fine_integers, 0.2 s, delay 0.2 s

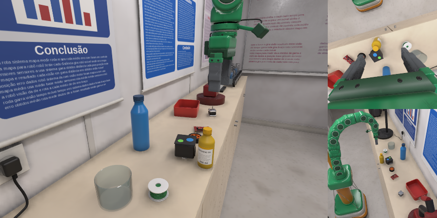R 547 110 310, 0 0 -100, 9 100 0, 94. Camera 464 627 404, 43 -85 -32, -90 -45 -1
54716,11022,30965,-1351,-31358,-28,9400

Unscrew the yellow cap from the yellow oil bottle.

57656,7077,23052,-4792,-30999,106,9400
